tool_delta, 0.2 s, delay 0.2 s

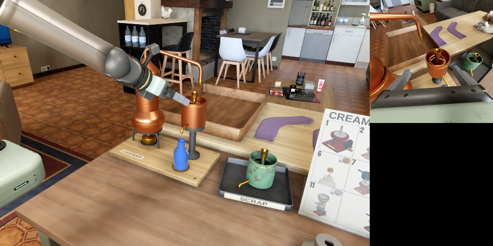R -27 263 742, 64 56 53, 64 -1 -77, 110. Base. Camera 499, 1 43 90, 100 -3 0

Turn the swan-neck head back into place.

R508466455544499471500 B500500500
